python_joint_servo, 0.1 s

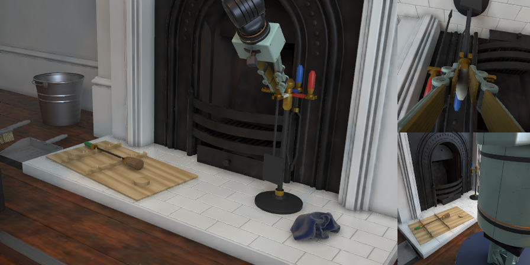R joints 60 81 64 -101 -38 53, 749 -824 495, 70 0 -71, 0 100 0, 20. Torso joints 9. Base. Camera -617 -1477 794, 78 54 -30, 58 -82 3
arm.servo_j([1.041, 1.409, 1.126, -1.758, -0.660, 0.923])
arm.gripper.move(0.020)
torso.move(0.009)
base.move(0.000, 0.000, 0.000)

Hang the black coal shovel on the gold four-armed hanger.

arm.servo_j([1.042, 1.411, 1.125, -1.748, -0.660, 0.914])
arm.gripper.move(0.011)
